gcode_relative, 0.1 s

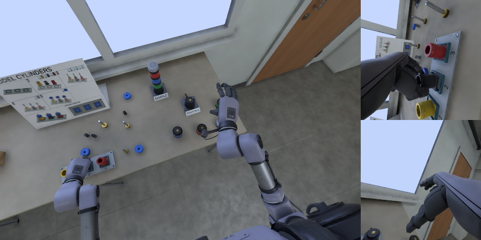R 457 -266 1124, 72 -12 -68, 57 -46 68, 96, tips 15 -12 123, 26 105 124, 5 106 125, -16 106 122, -40 102 103. L 430 411 911, 30 50 -82, -86 51 -1, 31, tips 15 -22 124, 22 -68 126, 5 -67 125, -12 -43 56, -28 -40 51. Base. Camera 213 -19 1685, 34 -12 -93, -34 -94 0

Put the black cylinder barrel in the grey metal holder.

T2 G91 G1 X0.0 Y0.1 Z-1.3 A0.0 B0.0 C0.0 S15.7
